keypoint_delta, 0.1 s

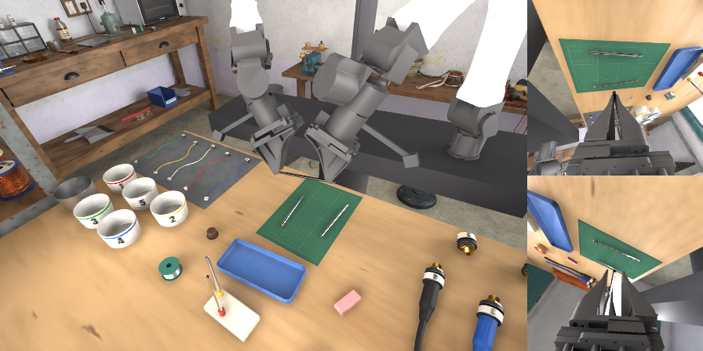R -8 379 500, 41 81 -41, 37 26 89, 24. L 102 377 450, -51 86 5, -39 -18 -90, 5. Camera 474, -6 62 78, 100 10 0

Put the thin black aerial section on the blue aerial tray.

R504503498501499499501499499 L500500500502501504498499496
